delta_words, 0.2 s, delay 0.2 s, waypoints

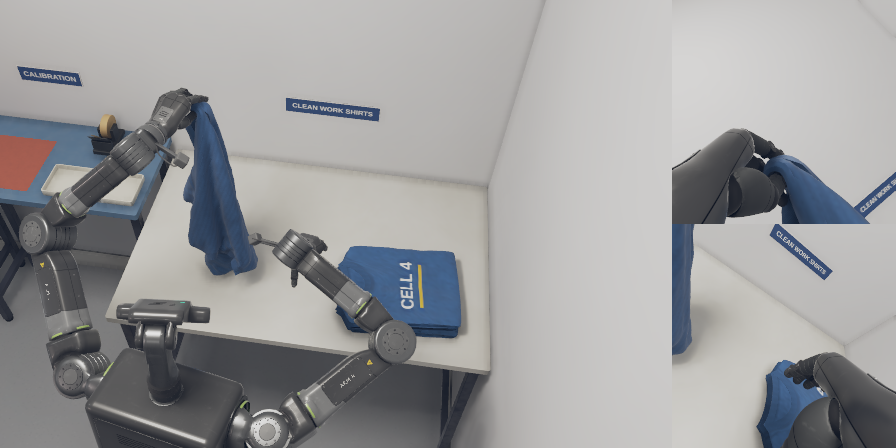R -36 1363 1027, 0 100 0, 31 0 95, 96, tips 15 -12 123, 21 106 124, 4 106 125, -13 107 122, -28 104 102. L -289 1029 1214, 33 64 69, -27 77 -58, 0, tips 21 -65 114, 21 -85 129, 4 -42 122, -12 -69 122, -28 -72 109. Base. Camera 2444, 3 76 65, 100 -4 0

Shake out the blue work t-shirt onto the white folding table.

R right 0 tipaway 0 L right 6 up 85 near 2 tipaway 8 cw 1 tipright 4t498495496i500501500m500504498r500500500l500500500
